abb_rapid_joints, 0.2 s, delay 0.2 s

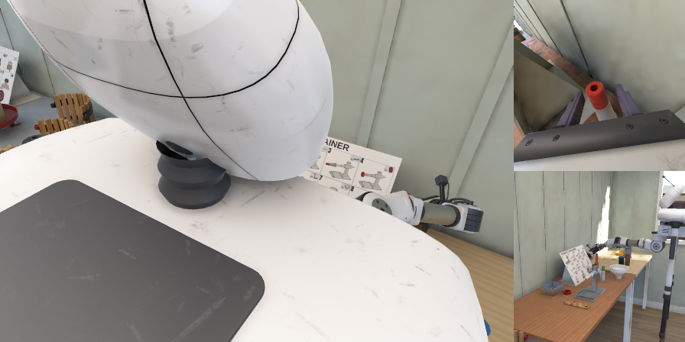R joints 5 90 125 39 125 82 -110, 1000 -95 105, 54 71 -45, 80 -60 -1, 56. Torso joints 660. Base. Camera -1 -153 814, 71 41 -57, 52 -85 4
MoveAbsJ [5.4,90.2,125.3,39.3,125.4,82.5,-109.6], vmax, fine, tool0;
g_MoveTo 55.7;
Set_torso [659.9];
Set_base [0.0,0.0,0.0];

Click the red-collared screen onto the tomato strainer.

MoveAbsJ [5.5,90.1,125.3,39.2,125.4,82.4,-109.6], vmax, fine, tool0;
g_MoveTo 11.6;
